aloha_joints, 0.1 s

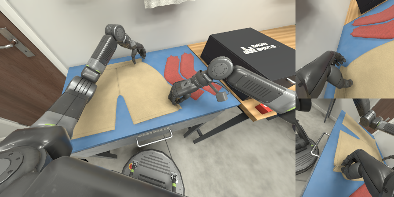R joints 84 36 -76 104 104 -69 -43, 423 -39 179, 0 0 -100, -26 96 0, 0, tips 16 45 122, 21 58 126, 3 56 125, -13 52 122, -27 52 109. L joints 71 29 -34 67 56 -76 -13, 685 240 202, 3 -1 -100, -87 50 -3, 64, tips 15 -8 125, 21 -86 125, 4 -87 125, -12 -87 122, -27 -89 109. Torso joints 191. Base. Head 15 48. Camera 143 21 604, 53 17 -83, 26 -97 -4
[1.239, 0.504, -0.585, 1.168, 0.982, -1.326, -0.222, 0.67, 0.015, -0.008, 0.125, 0.021, -0.086, 0.125, 0.004, -0.087, 0.125, -0.012, -0.087, 0.122, -0.027, -0.089, 0.109, 1.458, 0.635, -1.327, 1.817, 1.809, -1.206, -0.746, 0.00, 0.016, 0.045, 0.122, 0.021, 0.058, 0.126, 0.003, 0.056, 0.125, -0.013, 0.052, 0.122, -0.027, 0.052, 0.109, 0.191, 0.000, 0.000, 0.000, 0.262, 0.838]

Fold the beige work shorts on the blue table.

[1.235, 0.506, -0.585, 1.181, 0.992, -1.334, -0.229, 0.67, 0.015, -0.007, 0.125, 0.021, -0.086, 0.126, 0.004, -0.087, 0.125, -0.013, -0.086, 0.122, -0.027, -0.089, 0.109, 1.455, 0.635, -1.330, 1.816, 1.805, -1.204, -0.746, 0.00, 0.019, 0.069, 0.109, 0.020, 0.038, 0.118, 0.004, 0.047, 0.121, -0.013, 0.051, 0.121, -0.027, 0.052, 0.109, 0.191, 0.000, 0.000, 0.000, 0.262, 0.837]
